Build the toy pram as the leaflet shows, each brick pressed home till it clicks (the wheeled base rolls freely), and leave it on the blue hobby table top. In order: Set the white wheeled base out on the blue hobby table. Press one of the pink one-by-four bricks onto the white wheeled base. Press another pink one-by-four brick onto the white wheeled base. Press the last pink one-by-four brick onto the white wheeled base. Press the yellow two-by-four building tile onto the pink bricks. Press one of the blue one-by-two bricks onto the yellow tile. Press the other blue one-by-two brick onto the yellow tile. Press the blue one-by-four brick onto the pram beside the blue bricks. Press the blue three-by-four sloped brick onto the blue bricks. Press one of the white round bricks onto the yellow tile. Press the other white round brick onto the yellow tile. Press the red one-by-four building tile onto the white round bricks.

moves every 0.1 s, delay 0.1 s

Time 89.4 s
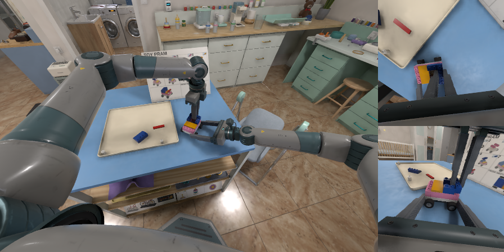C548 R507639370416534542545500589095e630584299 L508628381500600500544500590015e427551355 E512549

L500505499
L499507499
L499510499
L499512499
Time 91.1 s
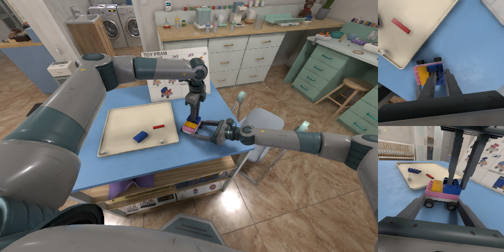C548 R507639370416534542545500589095e630584299 L507629381500600500545500589030e427552355 E512549

L500497499
L500493499
L500488499
L500481499
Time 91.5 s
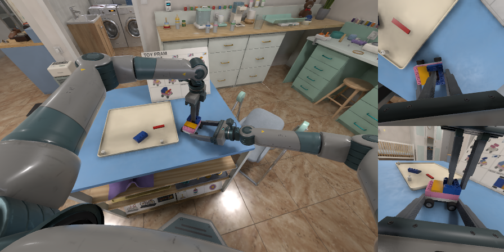C548 R507639370416534542545500589095e630584299 L508629381500600500545500589030e427551355 E512549

L499477499e502484500
L495482498e497487499
L488489496500500501540e490492498
L473496491500502500540
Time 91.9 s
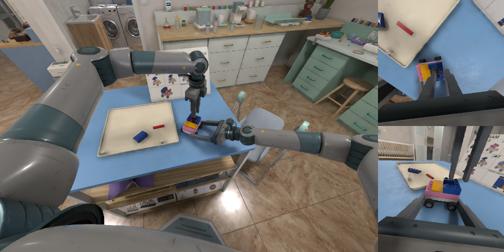C548 R507639370416534542545500589095e630583299 L507622381500600500545499589030e426546355 E512549

L458498487500503500540
L443500481500504500516
L432500478499505500500
L427501476499506500500
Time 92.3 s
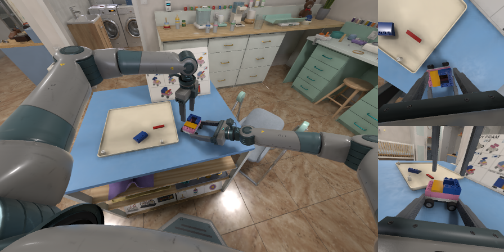C548 R507639370416534542545500589095e630584298 L495622377500600501548499588078e414546352 E512549

L425503476499506500500
L424509476500506501500
L424515476500506501500e434508461
L425520475499506501500e437508457
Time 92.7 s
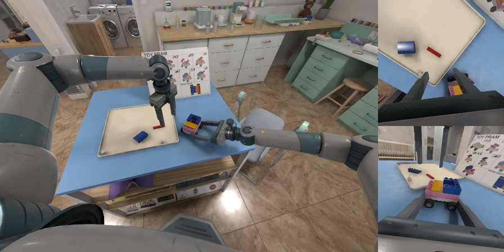C548 R508639370416534542545500589095e630584299 L470623369501600501554499584078e389548342 E512549

L428521476499505501500e441509455
L436518478499505501500e450508457
L446512482
L463506487500503500500
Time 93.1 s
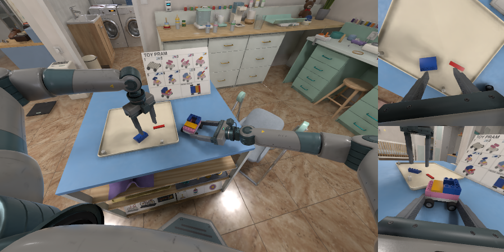C548 R508639370416534542545500589095e631584299 L445630361500600501559499581078e368551326 E512549

L478502493
L491500496
hold
L500499499
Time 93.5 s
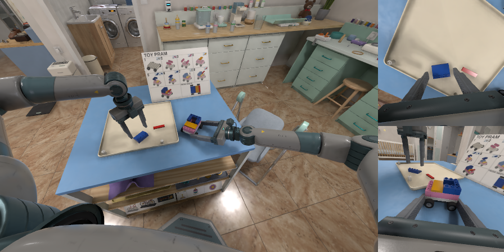C548 R508639370416534542545500589095e631584299 L435632358501600501561499579078e360552318 E512549

hold
hold
hold
hold
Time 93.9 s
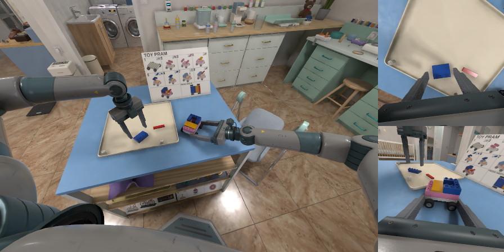C548 R508639370416534542545500589095e631584299 L435632358500600501561499579078e360552318 E512549

L501498500
hold
hold
L501499499
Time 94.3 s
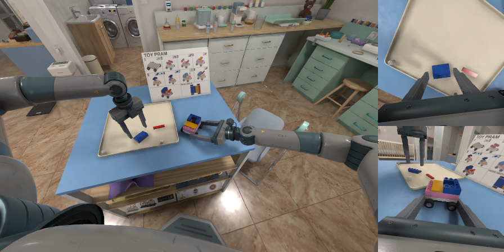C548 R508639370416534542545500589095e631584299 L435632358500600500561499579078e360552318 E512549

hold
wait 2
L501501499
L501504498
L501511498
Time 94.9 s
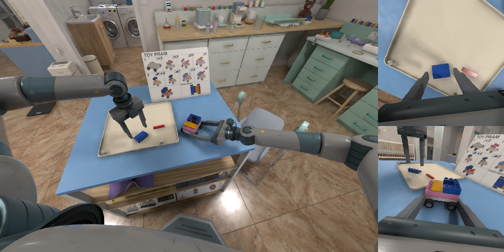C548 R508639370416534542545500589095e631584299 L435632358500600501561499579078e361552318 E512549

L501517498
L500521499
L500522500500501501500
L500517499
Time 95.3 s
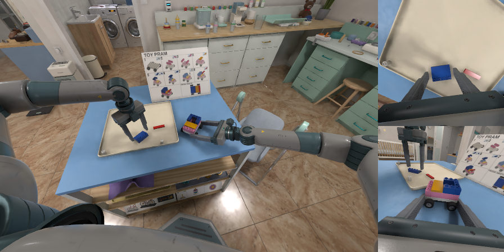C548 R508639370416534542545500589095e631584299 L435638358500600500561500579078e361554319 E512549

L501511499
L500505499500500500500
L500501499500500500460
L500499499500500500460
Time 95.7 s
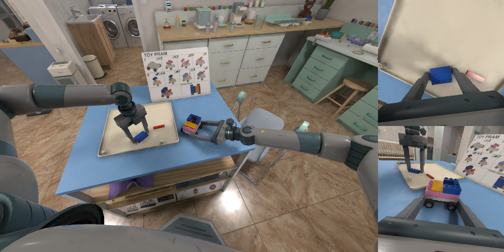C548 R508639370416534542545500589095e631584299 L435642358500600500562500579078e362556320 E512549

L501499499500500500460
L501499499500500500490
L501498499500500500490
L500493499500500500490
L500487499
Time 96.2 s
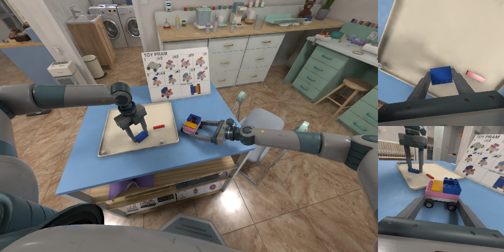C548 R508639370416534542545500589095e631584299 L435642358500600500562500579063e362556320 E512549

L500478499
L501472499e499487500
L503476500500501500500
L508484501500503500500
